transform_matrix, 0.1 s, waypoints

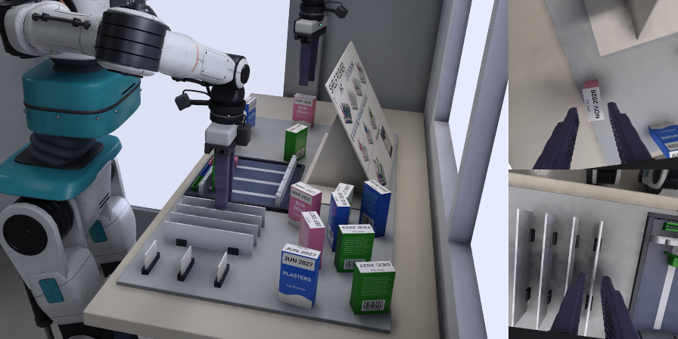R 383 -158 63, -1 0 -100, 7 100 0, 22. L 495 436 148, 1 0 -100, -26 -97 0, 42. Base. Camera 584 -1228 632, -12 90 -42, 99 15 5
right matrix: -0.997 0.071 -0.005 0.383 0.071 0.997 -0.003 -0.158 0.005 -0.003 -1.000 0.063; gripper: 0.022
left matrix: 0.965 -0.262 0.005 0.495 -0.262 -0.965 0.000 0.436 0.005 -0.002 -1.000 0.148; gripper: 0.042
base: 0.000 0.000 0.000

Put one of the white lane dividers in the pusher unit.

right matrix: -0.997 0.071 -0.002 0.384 0.071 0.997 -0.002 -0.158 0.001 -0.002 -1.000 0.045
left matrix: 0.965 -0.262 0.005 0.495 -0.262 -0.965 0.000 0.436 0.005 -0.001 -1.000 0.147
base: 0.000 0.000 0.001
